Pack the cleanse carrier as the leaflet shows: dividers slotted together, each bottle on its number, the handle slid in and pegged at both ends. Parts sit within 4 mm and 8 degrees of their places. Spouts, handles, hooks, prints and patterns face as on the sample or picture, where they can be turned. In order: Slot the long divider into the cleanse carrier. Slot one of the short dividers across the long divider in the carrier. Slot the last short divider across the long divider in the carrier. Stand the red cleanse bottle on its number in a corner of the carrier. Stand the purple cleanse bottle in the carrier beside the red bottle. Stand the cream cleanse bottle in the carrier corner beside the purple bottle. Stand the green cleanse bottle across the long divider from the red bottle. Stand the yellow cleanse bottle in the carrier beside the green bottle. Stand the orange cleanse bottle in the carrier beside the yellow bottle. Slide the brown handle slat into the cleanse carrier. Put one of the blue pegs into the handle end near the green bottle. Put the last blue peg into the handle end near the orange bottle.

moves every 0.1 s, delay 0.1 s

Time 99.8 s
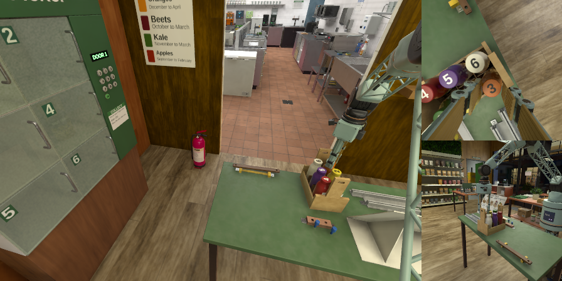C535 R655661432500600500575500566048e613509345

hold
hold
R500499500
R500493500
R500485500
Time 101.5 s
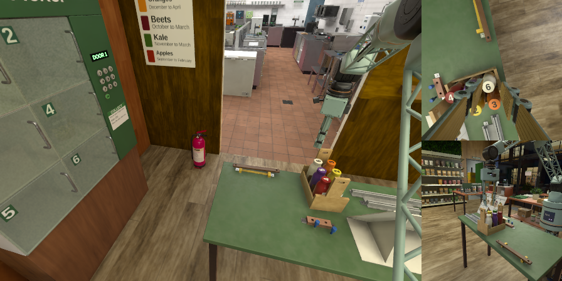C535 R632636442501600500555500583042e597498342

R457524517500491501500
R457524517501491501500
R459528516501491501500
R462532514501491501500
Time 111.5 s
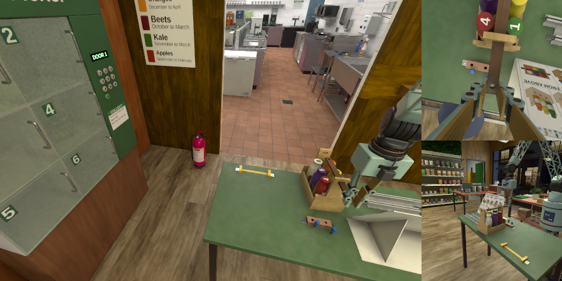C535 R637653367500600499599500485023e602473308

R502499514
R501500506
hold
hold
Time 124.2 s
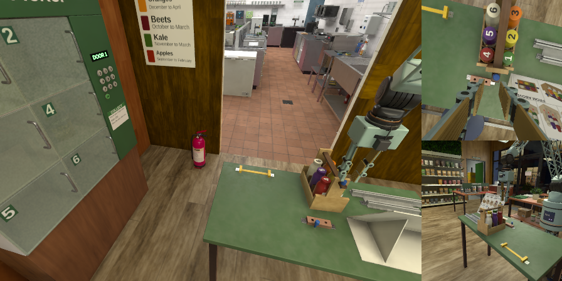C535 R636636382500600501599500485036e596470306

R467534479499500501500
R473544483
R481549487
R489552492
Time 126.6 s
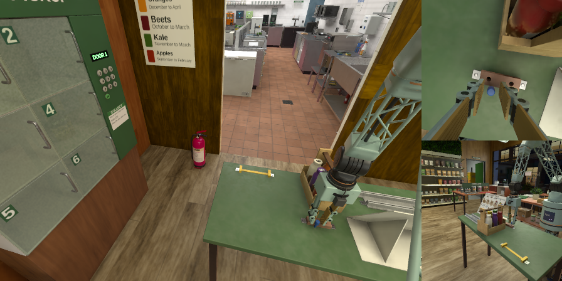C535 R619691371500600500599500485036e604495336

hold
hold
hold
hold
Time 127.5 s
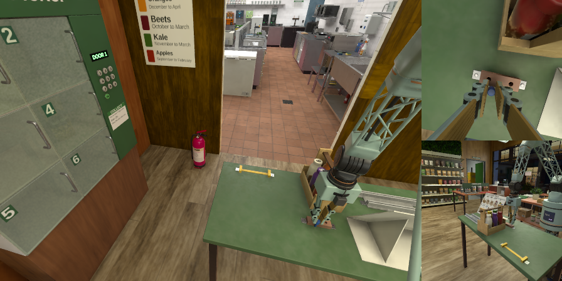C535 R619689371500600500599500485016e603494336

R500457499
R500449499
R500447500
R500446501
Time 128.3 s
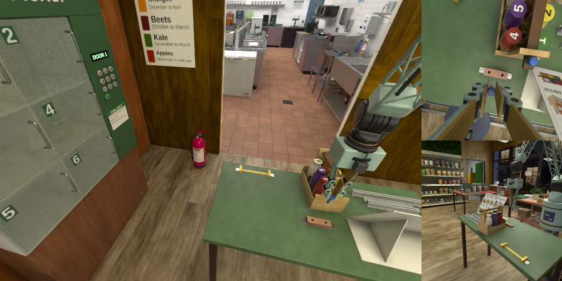C535 R620650373500600501599500485016e591470309

R516475542
R520487548
R521492550
R521496552
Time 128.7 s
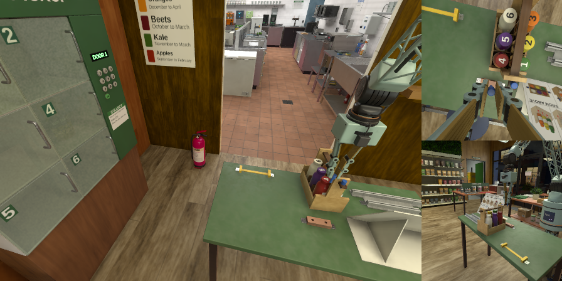C535 R627637392499600498599501485016e592472312

R520496552
R520496551
R521496551
R521496551
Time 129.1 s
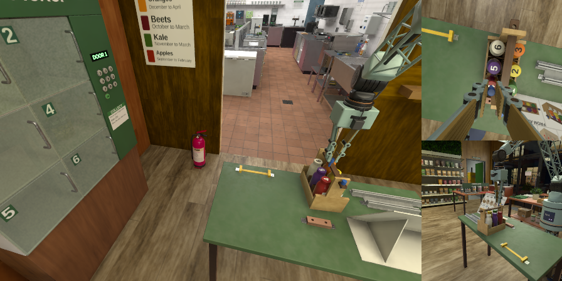C535 R636634413499600498599501485016e597482324

R520496551
R520496551
R520497550
R517498544
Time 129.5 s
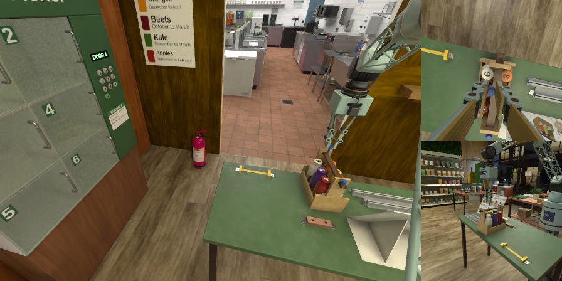C535 R643632432499600498599501485016e602495337

R514499536
R510499525
R506500515
R502501507
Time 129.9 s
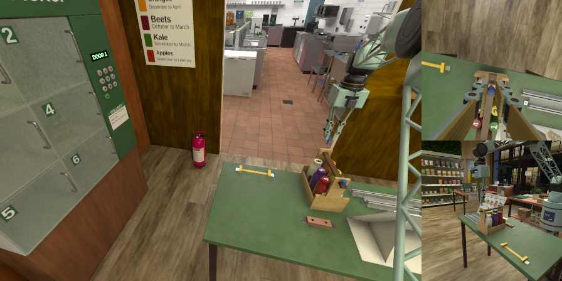C535 R650630448499600499599501485016e606507346

hold
hold
hold
R500507500
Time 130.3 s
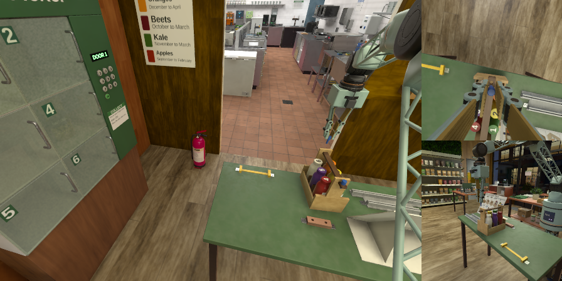C535 R650631449500600500599500485016e606508347

R500514500
R500520500
R500521500
R500518500
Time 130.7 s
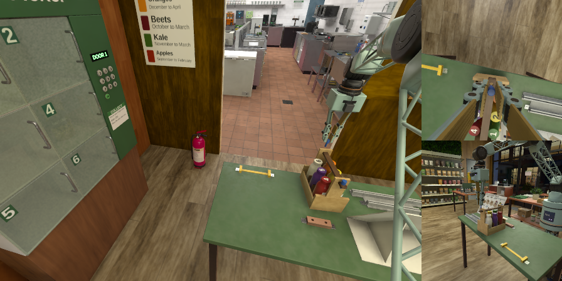C535 R650637449499600500599500485016e607509348

R500514500
R500510499
R500511500
R500513500
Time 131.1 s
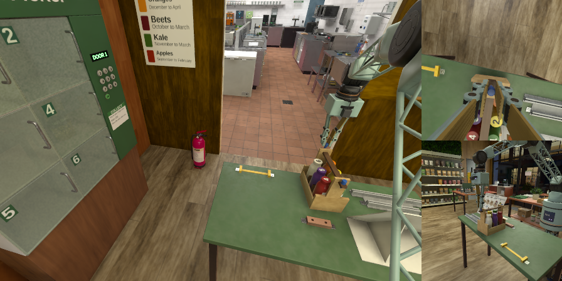C535 R650642449500600500599500485016e607511350

R500515500
R500514500
R500513500
R500510500
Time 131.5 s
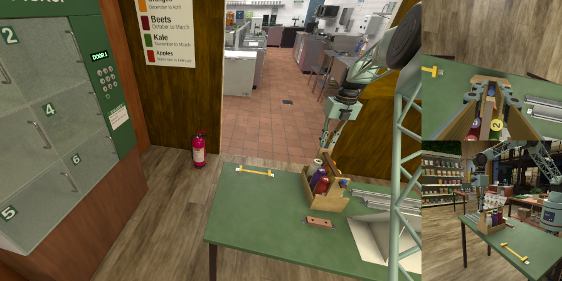C535 R650646449500600500599500485016e608513351

hold
hold
R500500500
hold
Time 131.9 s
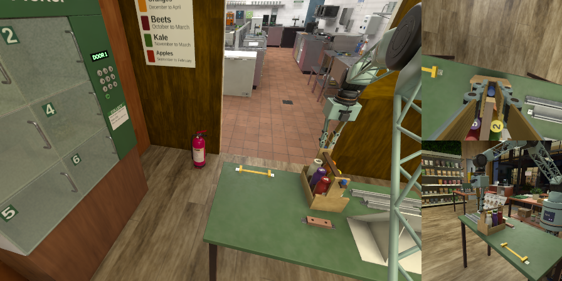C535 R650647449500600500599500485016e608514351

hold
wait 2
R500501501500500500513
hold
R500501500
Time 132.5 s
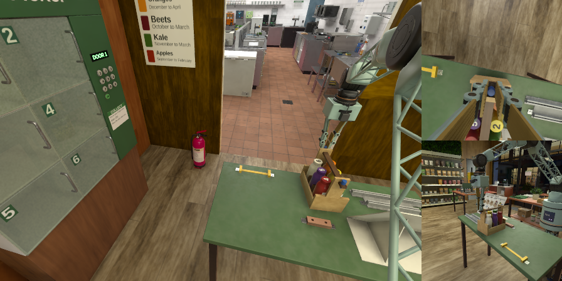C535 R650647449500600500599500485016e608513351

hold
hold
hold
R500498500
R500493500
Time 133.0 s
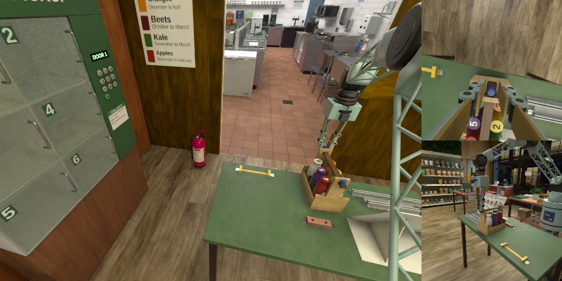C535 R650647449500600500599500485030e608513351

R500485499
R499469498
R498456494500500500540
R496451485
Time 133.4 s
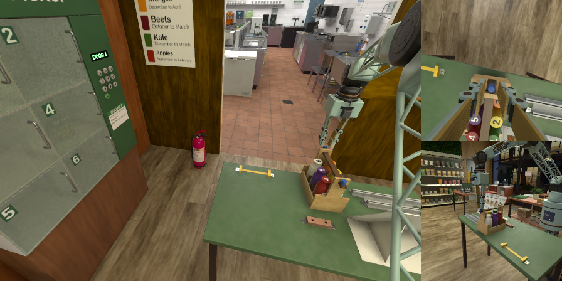C535 R650642449500600500599500485030e607510348

R495456478
R495464477
R496471481
R497482487
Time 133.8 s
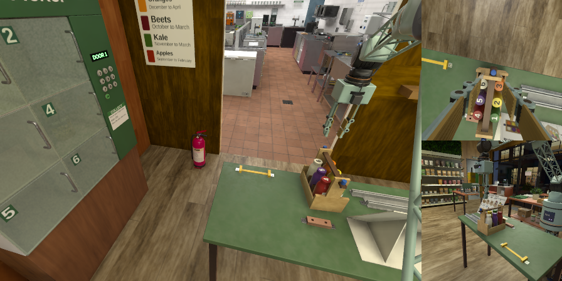C535 R648621441500600501599500485058e603497338

R498490492
R499497497
hold
hold
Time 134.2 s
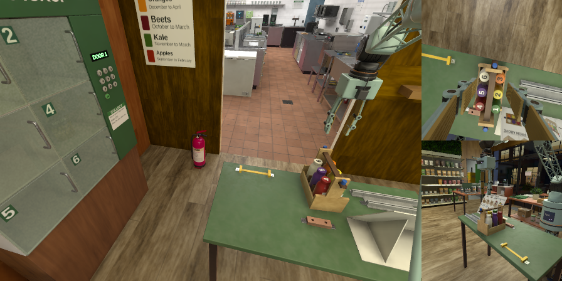C535 R647615437500600501599500485070e602492334

hold
hold
hold
hold
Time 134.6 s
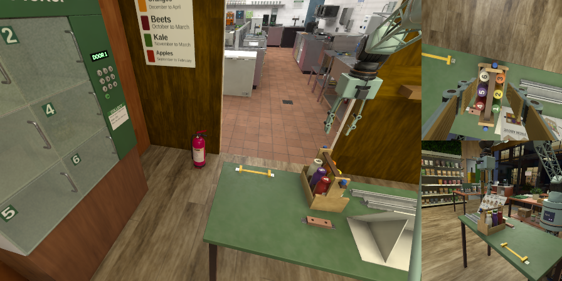C535 R647615437500600500599500485070e602493335

hold
hold
hold
hold
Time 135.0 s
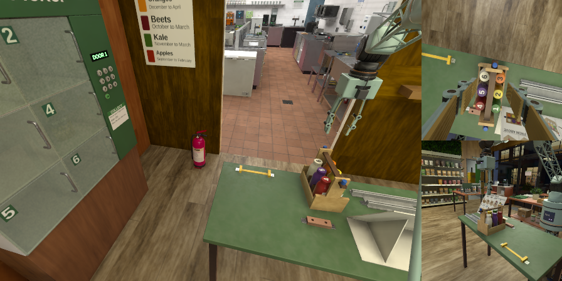C535 R647615437500600500599500485070e602493335

hold
hold
hold
hold
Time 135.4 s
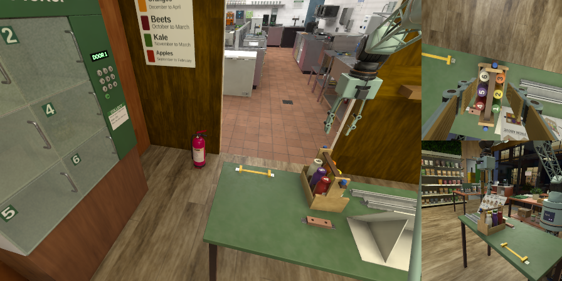C535 R647615437500600500599500485070e602493335

done
